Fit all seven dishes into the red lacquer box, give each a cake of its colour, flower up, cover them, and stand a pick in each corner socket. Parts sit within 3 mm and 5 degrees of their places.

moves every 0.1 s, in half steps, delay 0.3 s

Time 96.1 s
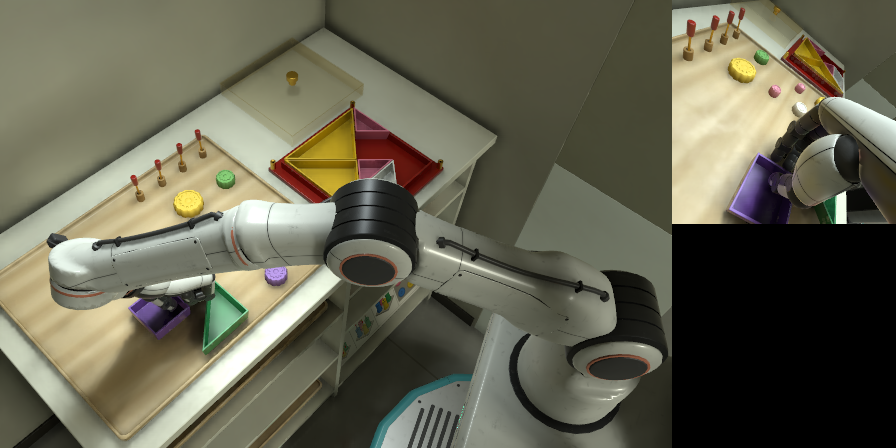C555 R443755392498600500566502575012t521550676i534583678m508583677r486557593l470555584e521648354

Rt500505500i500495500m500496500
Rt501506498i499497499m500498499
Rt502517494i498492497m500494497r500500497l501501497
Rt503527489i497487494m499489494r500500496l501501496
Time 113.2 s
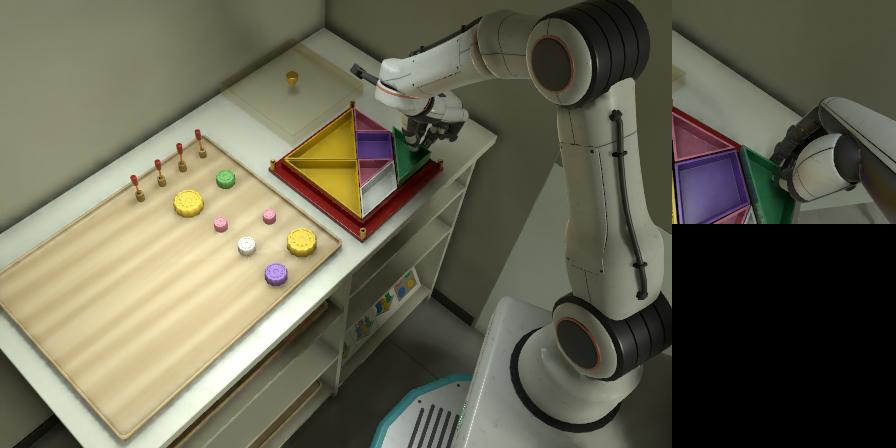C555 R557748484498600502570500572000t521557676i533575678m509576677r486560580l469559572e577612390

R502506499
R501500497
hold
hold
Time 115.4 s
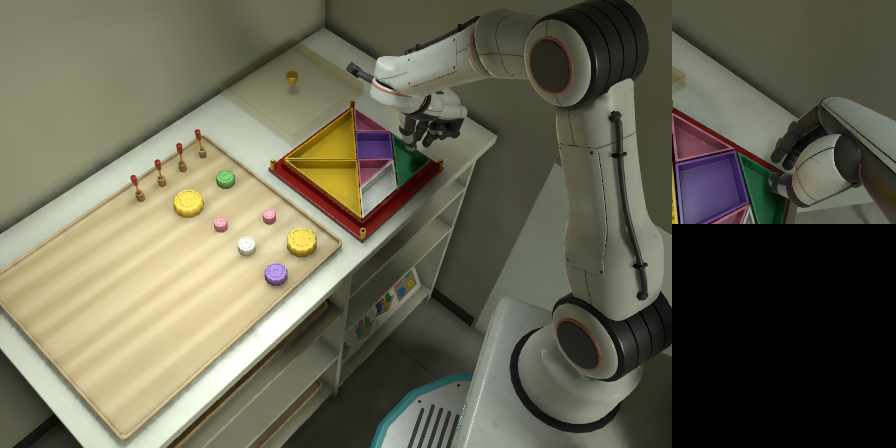C555 R557745484500600501570500572013t521549677i533583678m509584678r486557592l469556583e576612389

hold
Rt500498500i501504501m500499499
Rt499485503i500520504m499490491
Rt499463504i497541504m498476465
Rt500446500i493549500m499477442
Rt501456497i489543494m501492445
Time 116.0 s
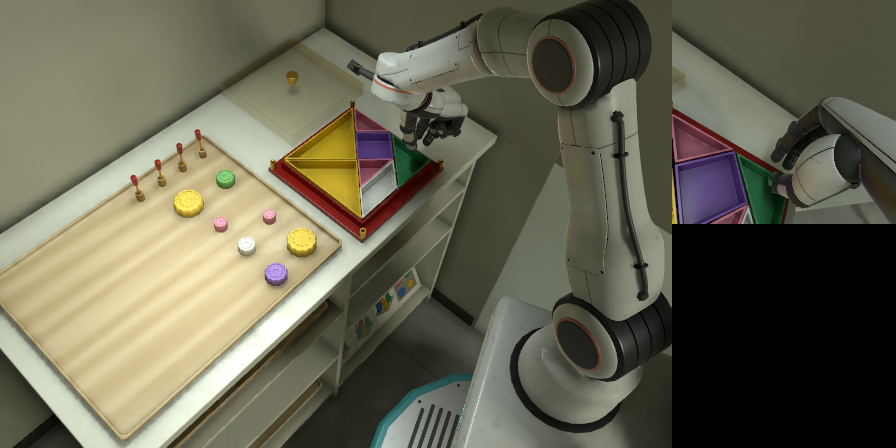C555 R557745484500600500570500572015t521548677i534586679m509583677r486557594l470555585e577611389

Rt501471495m502501469
Ri495511496
Rm500501495
hold
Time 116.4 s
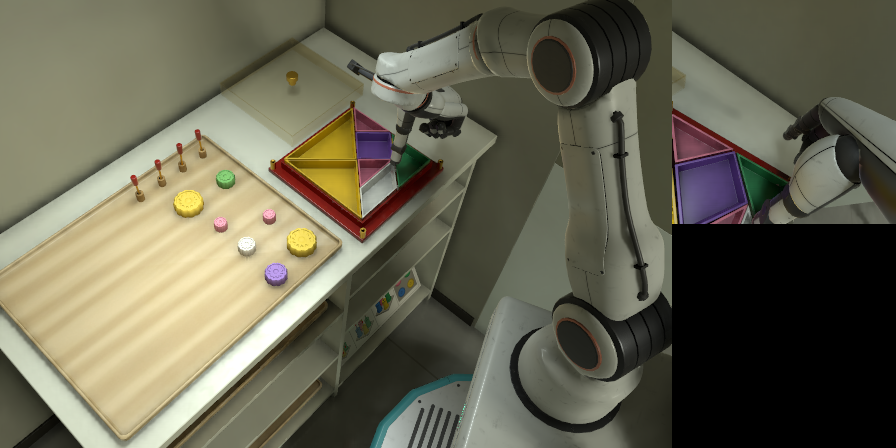C555 R557745483500600500570500572092t521490677i523644678m509561610r486557594l470555585e576611389

hold
hold
hold
R498496497t500504501i500499500
R488484489500498500500t500510502i500494501
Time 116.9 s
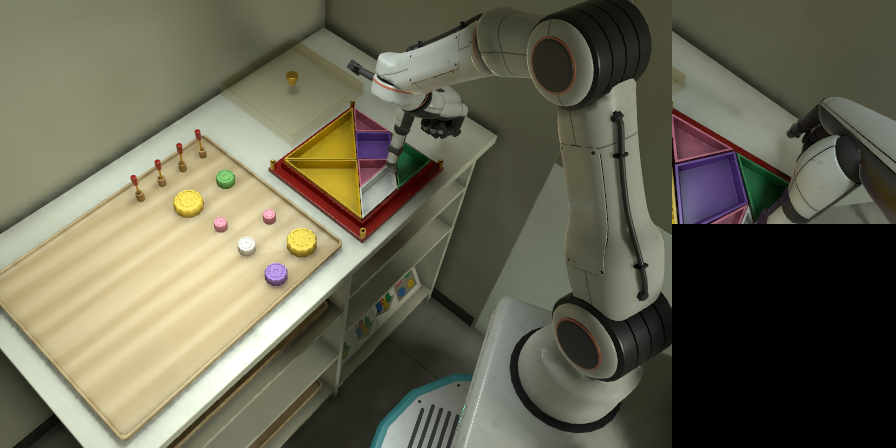C555 R557745484500600500570500572098t521485675i522645677m509562605r486557594l470555585e577611389

R472472478500496500500t500515501i500490500
R449472462500494500500t499513500i499493499
R430480449500492500500t499509499i499495498
R420490441498492501500t500510500i500493499
R417494441498490501500t500512500i500489500
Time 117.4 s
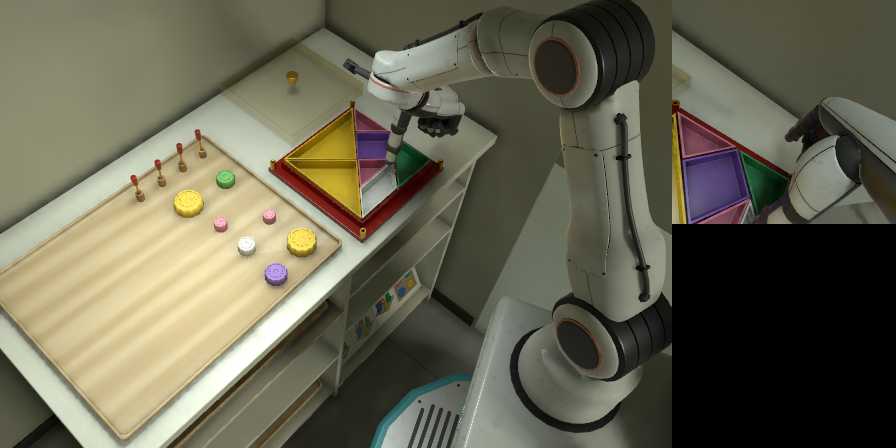C555 R553741480500600501568500573079t522498677i522634680m509562605r486557594l470555585e576609385

R415498440498490501500t500512500i500488500
R413500438498490501500t500510500i500488500
R416500439498490501500t500510500i500488500
R417498441498490501500t500510500i500489500
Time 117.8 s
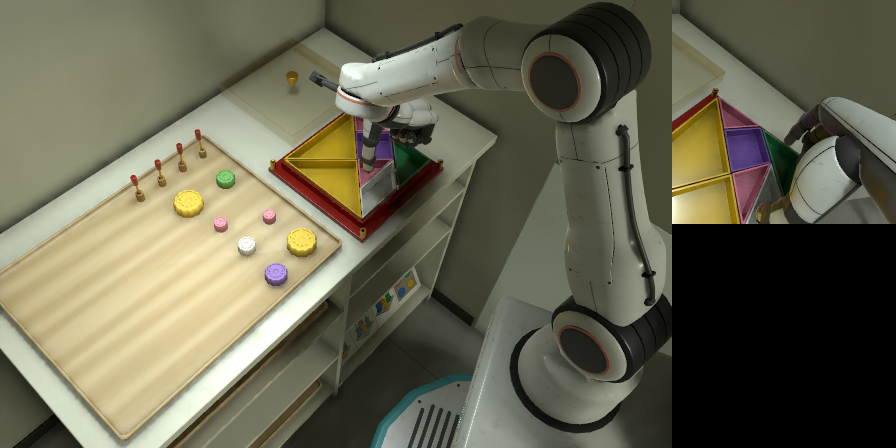C555 R535739468500600501563499578060t521511677i521623678m509562605r486557594l470555585e570608379

R416498442498492501500t500501500i500498500
R416498442498492501500t501504499i501494499m500500497r500500497l500501498
R416500442499490503500t500502500i500498500m500500501r500499500l500501500
R417500441499490503500t500501500m500500501
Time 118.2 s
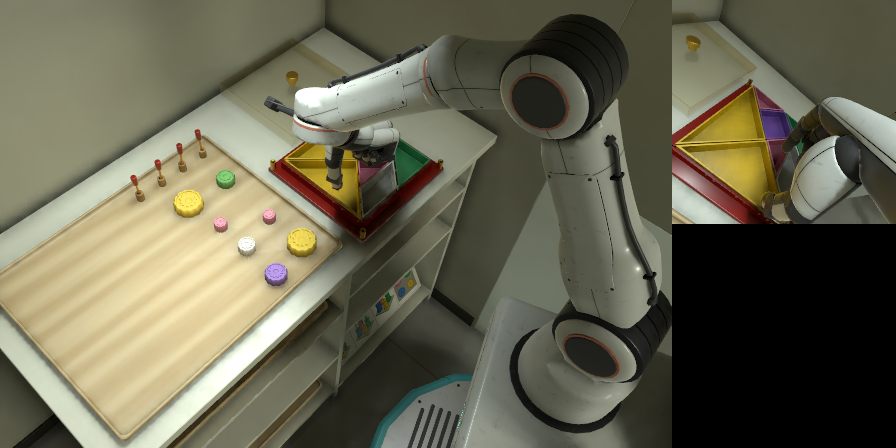C555 R519739456500600501558499581042t521522677i521610678m509562605r486557594l470555585e565609375

R417498441497490502500t500505500i500494500m500500499r500500499l501500499
R417498441497490502500t500501500i499500500m500500501r500501500l500499501
R416502442498490501500i500501500m500500501l500499501
R417508441498490501500
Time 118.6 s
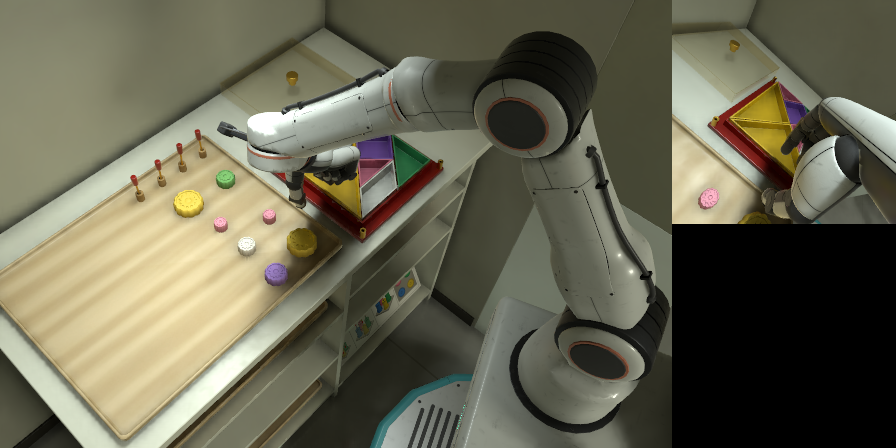C555 R500739443500600502553499585038t521525676i522607678m509562605r486557593l470556584e558611371

R422520444499490503500i500501500r500500501
R434532454499492503500
R457540469
R481538486
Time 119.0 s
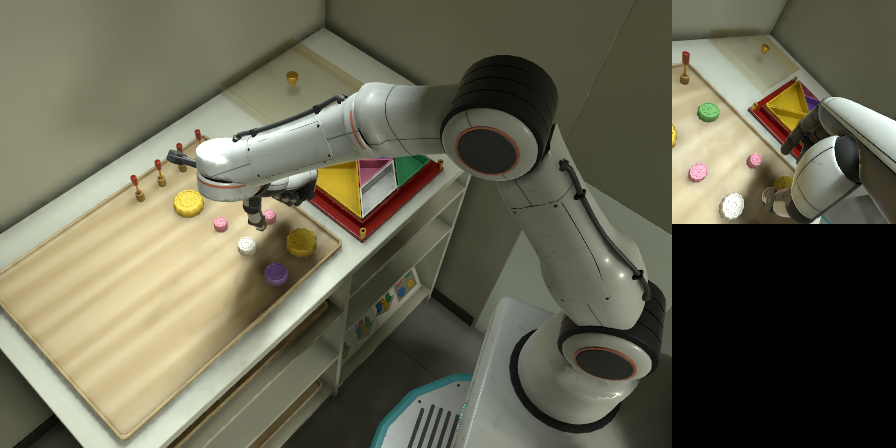C555 R479740428500600501546499589036t521526676i522606678m509562606r486557593l469555585e547618365

R496524498499498503500
hold
hold
R503496501498500501500
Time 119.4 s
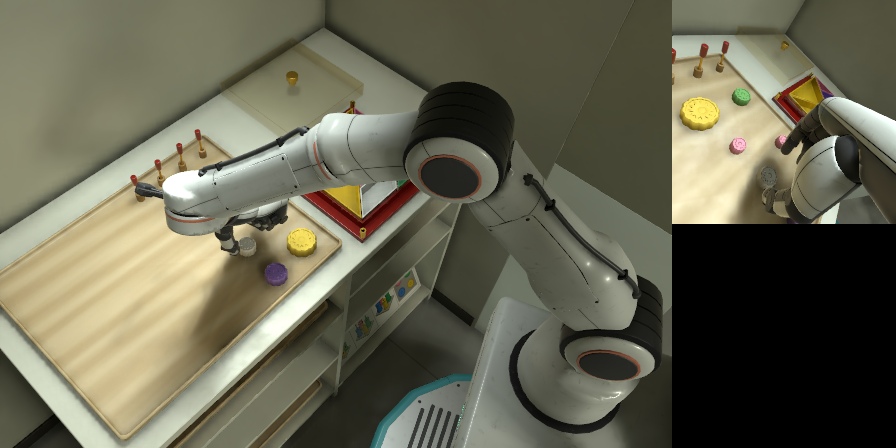C555 R471748422500600501543499590037t521526676i522607678m509562606r486557594l469555585e541623365

hold
hold
hold
hold
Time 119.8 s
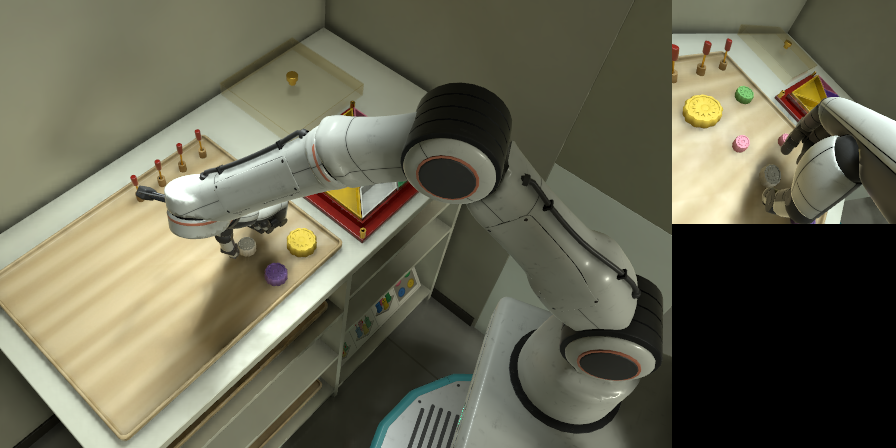C555 R471749422499600501543500590037t521526676i522607678m509562606r486557594l469555585e541623365

hold
R504498502
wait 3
R502514499t500505500i500495500
R502530496
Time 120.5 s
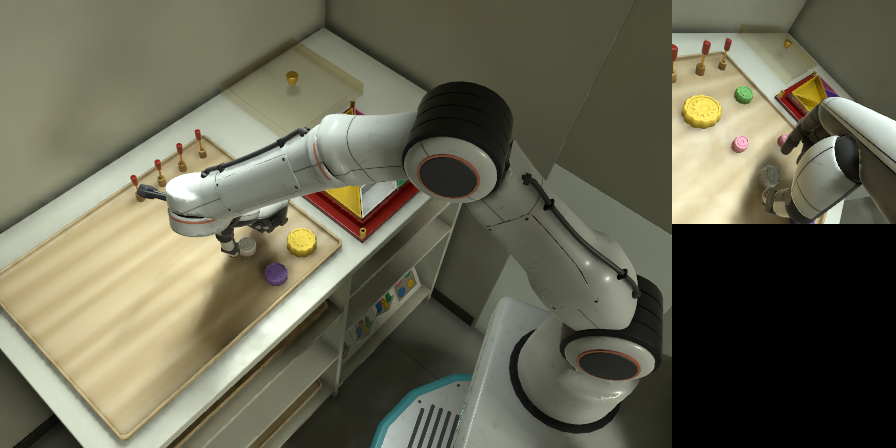C555 R471749423499600501543500590037t521526676i522607678m509562606r486557594l469555585e541622365

R502536496499498498500t500505500i500495500
R502528499t500499500i500499500
R503514501t500503499i500496499m500500498r500500499l501501499
R503502501t500501500i499498500m500501500r499500500l501500500
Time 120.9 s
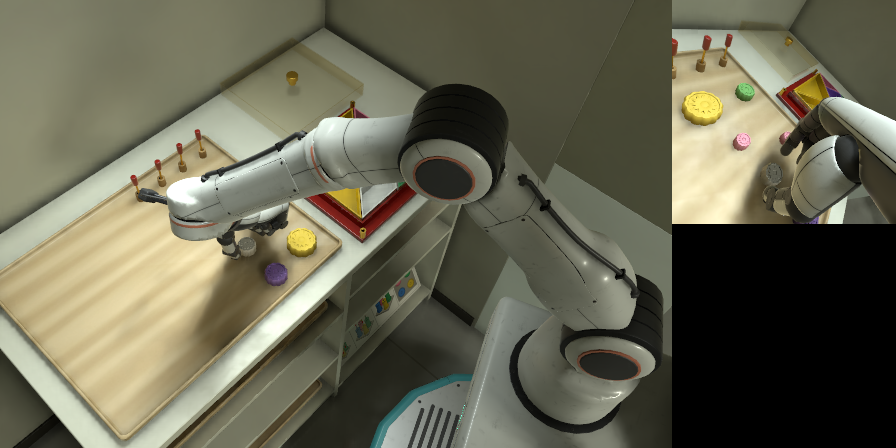C555 R471752422499600501543500590031t521530676i522603678m509562606r486557594l469555585e540624365

Ri500498500m500501500r500500499
Rt500504500i500495500m500500498r500500498l500500498
Rt500501500i500498500m500500501r500500501l500500499
Rt500504500i500496500r500500501l500500501
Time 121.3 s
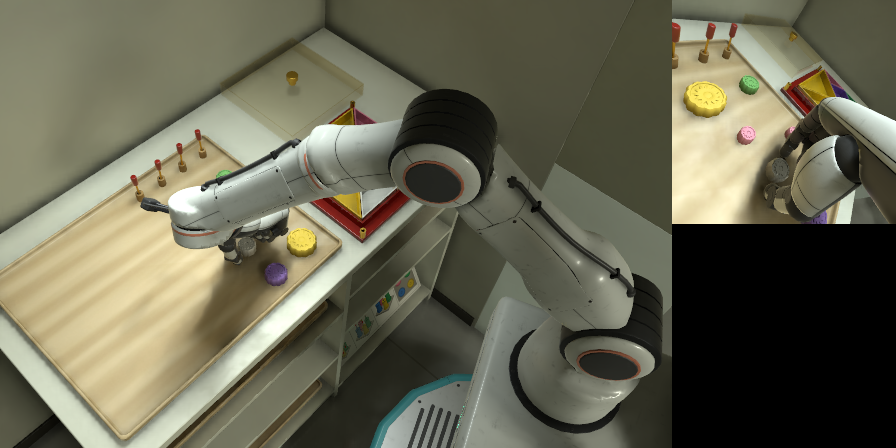C555 R471756422500600500542500591028t521532676i522601678m509562605r486557594l470555585e538626366

Ri500496500m500500502l500500501
Rt500503500
Rt499503500i499495500
Rt499503500i499496500
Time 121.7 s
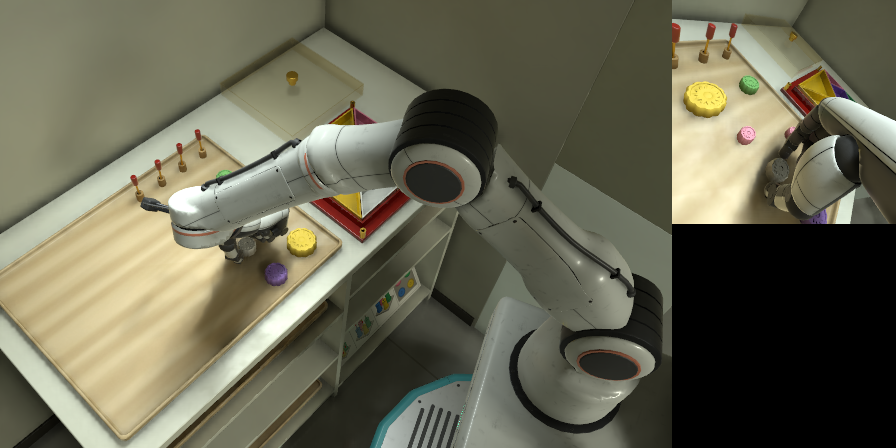C555 R471756422500600500542500591022t522536676i522596678m509562605r486557594l469555585e538626366

Rt500503500i500495500
Rt501500500i500498499
Rt501504499i501495498m500500498r500500498l501500499
Rt501508498i501492498m500499495r500500496l501501496
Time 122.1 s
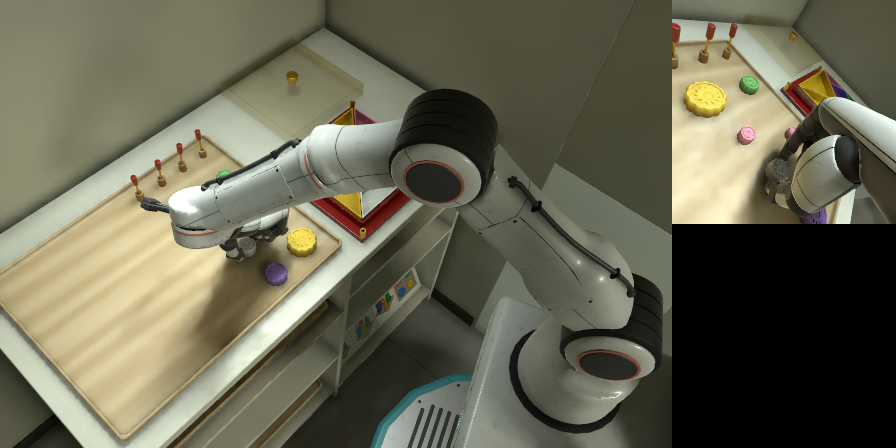C555 R471756422500600500542500591017t521538676i521592678m509562605r486557594l469555584e538626366

Rt501510498i501492498r500500496
Rm500500495r500500496l501501496
Ri501492498m500500495r500500496l501501497
Rt500508498r500500496l501501497
